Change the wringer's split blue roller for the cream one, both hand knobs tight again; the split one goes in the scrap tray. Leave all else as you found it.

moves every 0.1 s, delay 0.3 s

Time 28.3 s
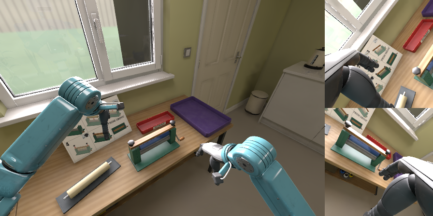C535 R542617327500600500470500595096t515488623i521606624m504606625e591610262 L448590353500600500530500405096t515512623i521394624m504394625e416575277 E483535

hold
B502498501
B506493504
B512485508
B518477513
B523470517
B528464520
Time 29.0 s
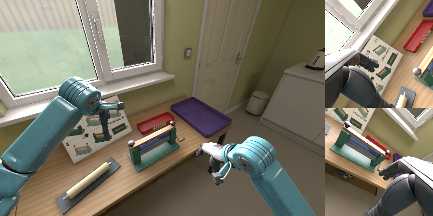C535 R542617327500600500470500595096t515488623i521606624m504606625e592610262 L448590353500600500530500405096t515512623i521394624m504394625e417575278 E483535

B533460522
B536455525
B539452527
B542449529
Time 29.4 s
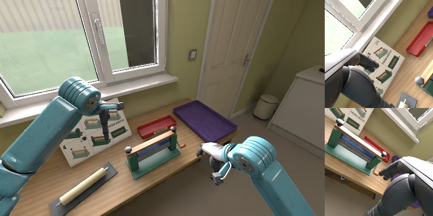C535 R542617327500600500470500595096t515488623i521606624m504606625e592610262 L448590353500600500530500405096t515512623i521394624m504394625e416575277 E483535

B543448530
B543447530
B543448530
B542449529
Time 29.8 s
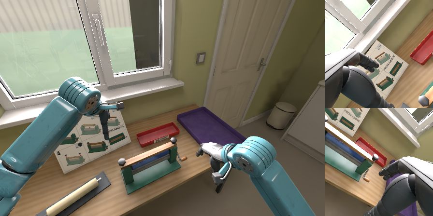C535 R542617327500600500470500595096t515488623i521606624m504606625e591610262 L448590353500600500530500405096t515512623i521394624m504394625e416575277 E483535

B539452527
B536456525
B532460523
B528465520
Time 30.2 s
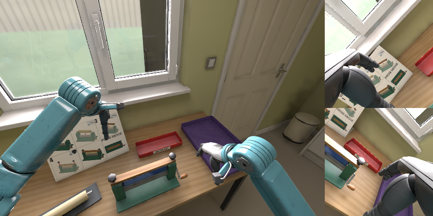C535 R542617327500600500470500595096t515488623i521606624m504606625e591610261 L448590352500600500530500405096t515512623i521394624m504394625e416575276 E483535

B523471516
B517478512
B511485508
B506493504
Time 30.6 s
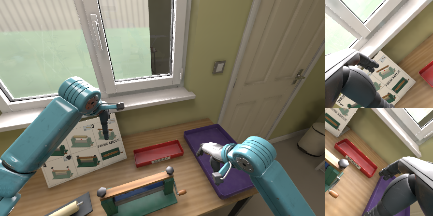C535 R542617327500600500470500595096t515488623i521606624m504606625e591610261 L447590352500600500530500405096t515512623i521394624m504394625e416575276 E483535

hold
hold
hold
hold
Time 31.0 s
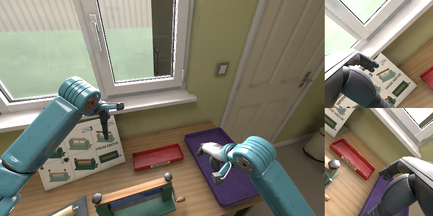C535 R542617327500600500470500595096t515488623i521606624m504606625e591610261 L448590353500600500530500405096t515512623i521394624m504394625e416575277 E483535

hold
hold
hold
E503503
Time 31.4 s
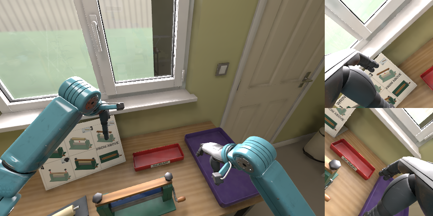C535 R542617327500600500470500595096t515488623i521606624m504606625e591610262 L448590353500600500530500405096t515512623i521394624m504394625e416575277 E483535

E521517
E550540
E575561
E584568
E569556
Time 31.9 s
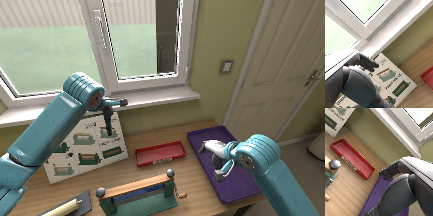C539 R550616324500600500478500597096t515488623i521606624m504606625e594608255 L457589357500600500523500403096t515512623i521394624m504394625e420574284 E487539

hold
hold
hold
hold
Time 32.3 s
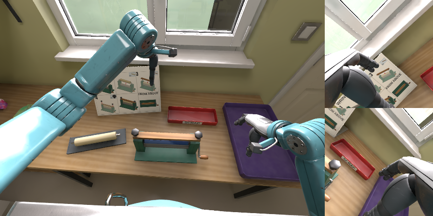C553 R576611308500600500508500600096t515488623i521606624m504606625e596604229 L497585367500600500492500400096t515512623i521394624m504394625e440570309 E505553

hold
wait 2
R500502514500498500500t500505501i500495501m500495500 L496509494500508500500t500496501i500505501m500505500e485504498
R500505525500497500500t500510501i500490501m500489500 L491517488500516500500t500490501i500510501m500511500e473510493
R494507520500495500500t500511501i500488501m500488500 L487522487500520500500t500489501i500512501m500512500e469515489
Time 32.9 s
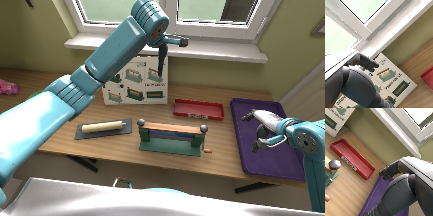C554 R577611307500600500510500599096t515488623i521606624m504606625e596604227 L500584368500600500490500401096t515512623i521394624m504394625e441569311 E506554

R487508506500494500500t500512500i500488500m500488500 L488522486500520500500t500488500i500512500m500512500e471515488
R484509498500494500500t500512500i500489500m500488500 L489521485500520500500t500488500i500511500m500512500
R483510497501493500500t500506500i500497500m500498500 L489521485499520500500t500495500i500503500m500502500
R482511501501492500500t501521499i500487500m500493499 L489521486499520499500t501480500i500512500m500507500
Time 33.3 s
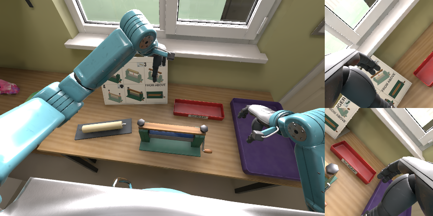C554 R575614314500600500504500600079t515500624i521593626m504594625e596604232 L496592362500600500465500406079t515500624i521407626m504406625e430574307 E506554

R483512505500492500500t500503500i500497500m500497500 L489521486500520499500t500497500i500503500m500503500
R484512508500492500500t500512500i500492500m500494500 L489521486500520500500t500486499i500509499m500506499
R484512510500492500500t499493500i500503499m500499500 L489522486499520500500t499505500i500497500m500501500
R484512511500492500500i500503500 L489522486499519500500
